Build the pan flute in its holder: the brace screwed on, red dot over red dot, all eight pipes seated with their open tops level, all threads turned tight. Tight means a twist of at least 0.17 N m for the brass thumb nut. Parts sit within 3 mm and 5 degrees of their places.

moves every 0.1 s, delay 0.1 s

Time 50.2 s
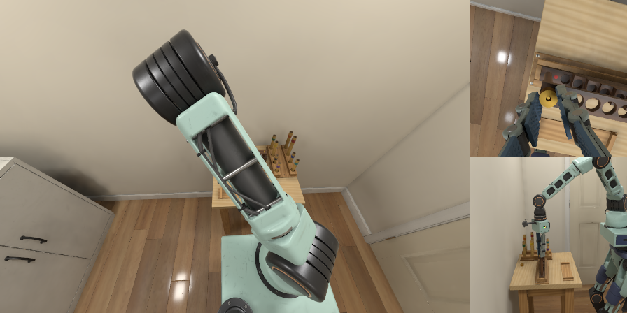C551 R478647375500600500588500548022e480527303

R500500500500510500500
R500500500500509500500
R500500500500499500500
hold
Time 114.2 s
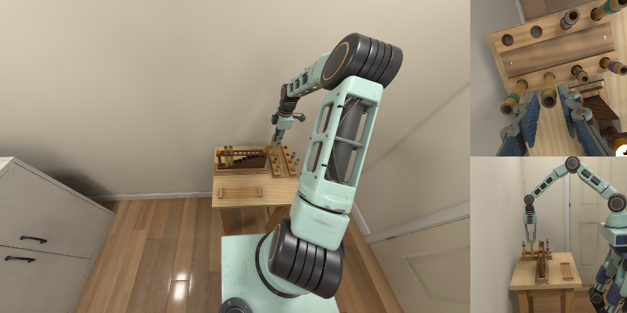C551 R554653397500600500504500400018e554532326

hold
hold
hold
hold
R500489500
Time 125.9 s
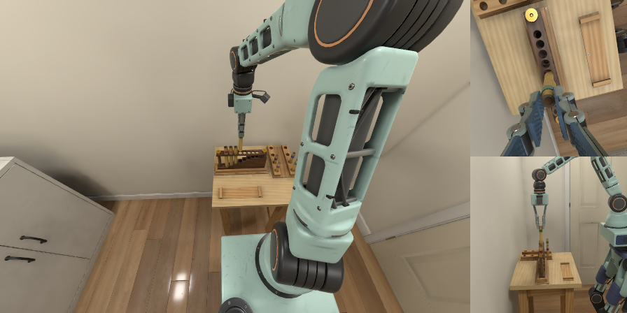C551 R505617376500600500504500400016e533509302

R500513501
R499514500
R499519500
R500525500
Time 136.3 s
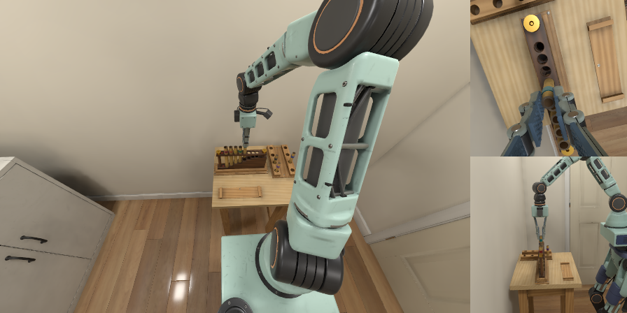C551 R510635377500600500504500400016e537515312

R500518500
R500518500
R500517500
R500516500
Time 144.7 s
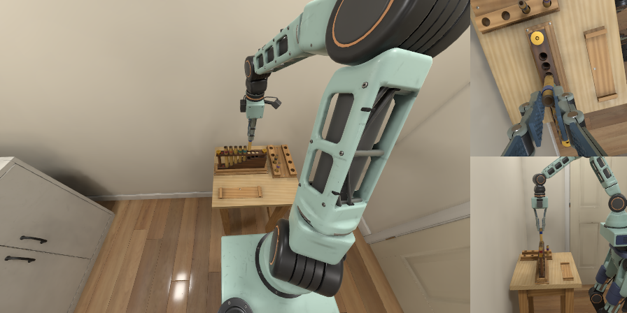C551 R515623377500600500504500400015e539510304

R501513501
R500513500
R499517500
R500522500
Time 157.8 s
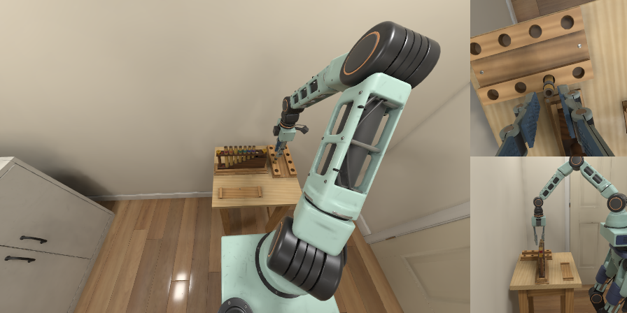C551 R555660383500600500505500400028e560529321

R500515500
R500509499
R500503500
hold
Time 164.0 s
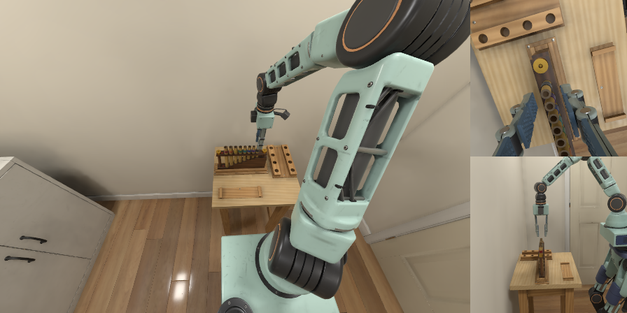C551 R526629375500600500504500400048e545511304

R504463475500500500540
R505466473499500500540
R505471475499500500540
R504480481499500501535
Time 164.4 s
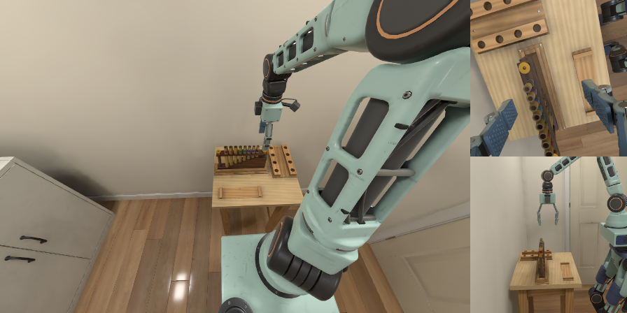C551 R529614364500600501504501400104e540503287

R502486485
R501493493499500500500
R500498498
hold
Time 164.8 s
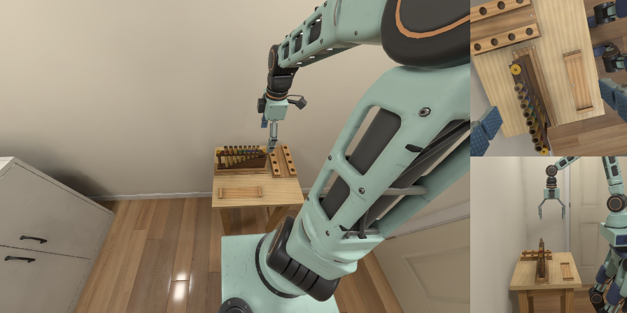C551 R529611360500600500504500400125e538502282

hold
hold
hold
hold
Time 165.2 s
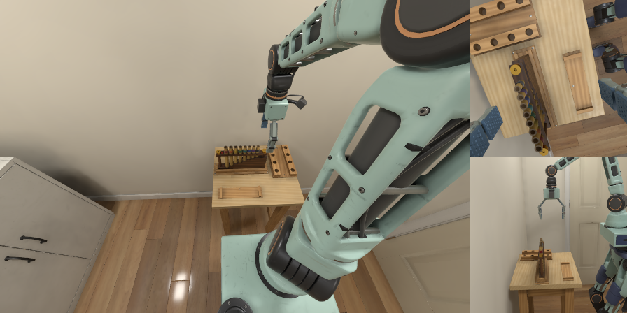C551 R529611360500600500504500400125e538502282

hold
hold
hold
hold
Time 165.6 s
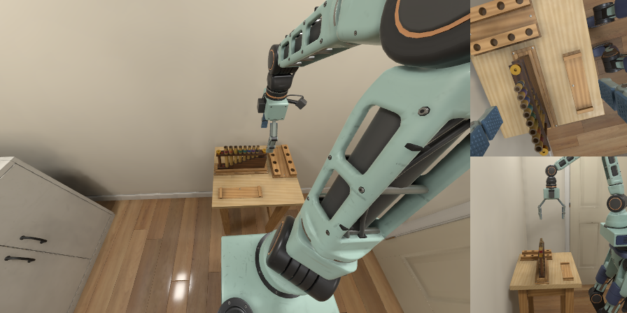C551 R529611360500600500504500400125e538502282

done
